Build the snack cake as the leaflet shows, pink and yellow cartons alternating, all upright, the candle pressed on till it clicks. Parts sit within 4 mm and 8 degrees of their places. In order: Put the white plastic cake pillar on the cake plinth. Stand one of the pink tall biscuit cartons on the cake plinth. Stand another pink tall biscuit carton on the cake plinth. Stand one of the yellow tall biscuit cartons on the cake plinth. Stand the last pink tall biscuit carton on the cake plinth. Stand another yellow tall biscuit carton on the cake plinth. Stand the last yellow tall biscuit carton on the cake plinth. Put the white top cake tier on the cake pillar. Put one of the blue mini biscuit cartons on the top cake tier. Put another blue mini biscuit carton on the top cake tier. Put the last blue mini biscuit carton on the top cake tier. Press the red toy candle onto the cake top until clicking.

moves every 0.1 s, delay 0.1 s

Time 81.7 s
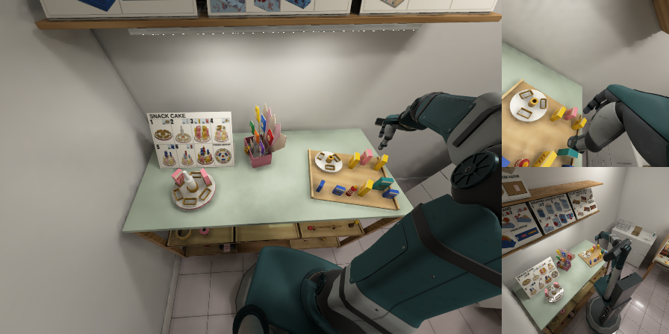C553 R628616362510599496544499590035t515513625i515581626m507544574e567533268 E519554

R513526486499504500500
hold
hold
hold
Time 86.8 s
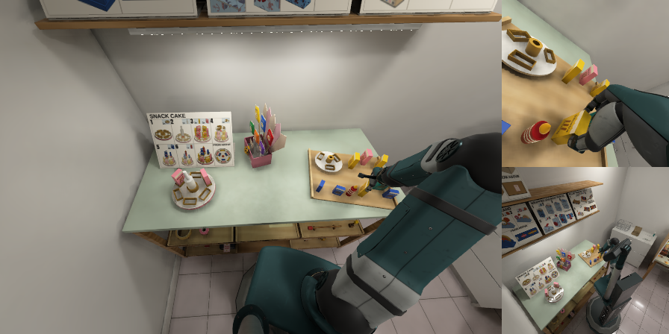C553 R641670351508599495556500583032t515514625i515578626m507544574e588548286 E519554

R501500500501502501500
R501501499502505503500
R501501499503508505500m500500499
R501501499505511506500
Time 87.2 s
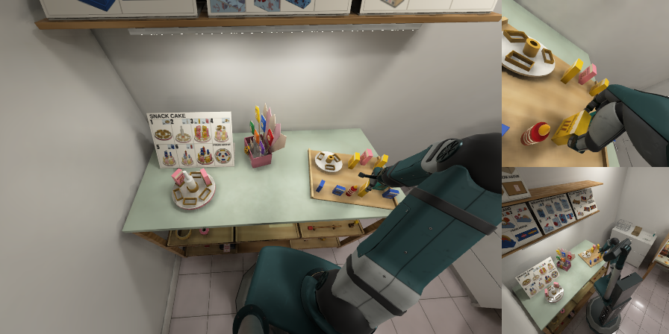C553 R642670351505600496560500580033t515513625i515578626m507544573e588548286 E519554

R502501499506513507500
R502501498507514507500
R502501498507514507500
R501501498507513506500
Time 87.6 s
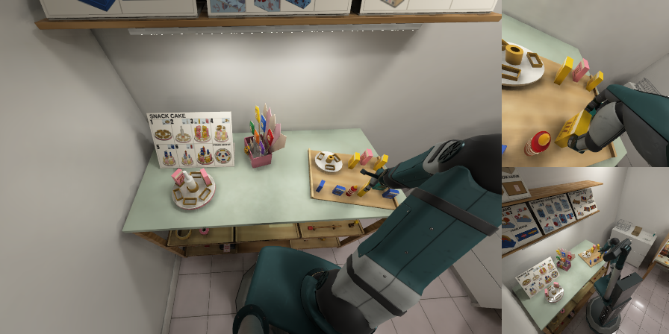C553 R642670351495600505574500567033t515513625i515578626m507544572e589548286 E519554

R501501498508513506500
R501501498508513506500
R501501498508513505500
R501501498509512504500
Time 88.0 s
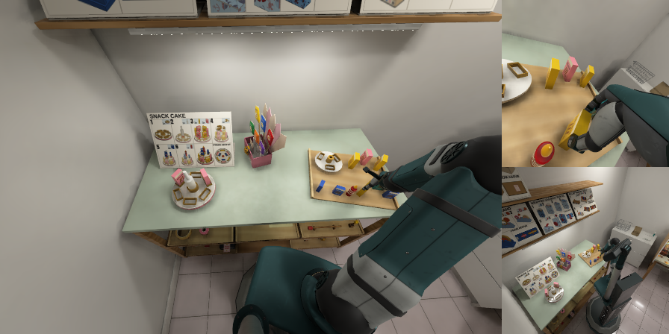C553 R642670351489598518586500551033t515513625i515578626m507544572e589548285 E519554

R500501498508510504500
R500500499506508503500
R501500499
R500500499501502501500
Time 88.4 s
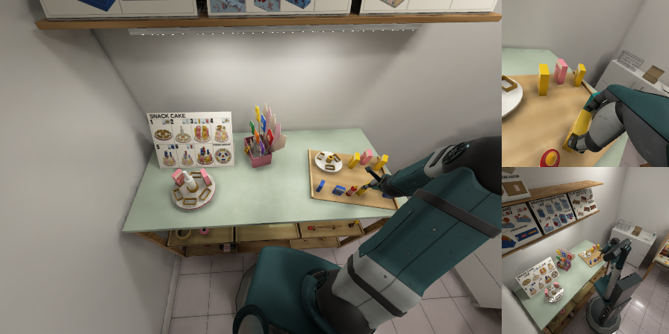C553 R642670351487595530592500539033t515513625i515578626m507544572e590548285 E519554

hold
R500500500500500500500
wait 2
Rt501505499i501495499m500500499
R500498500t501507499i501494499m500500497
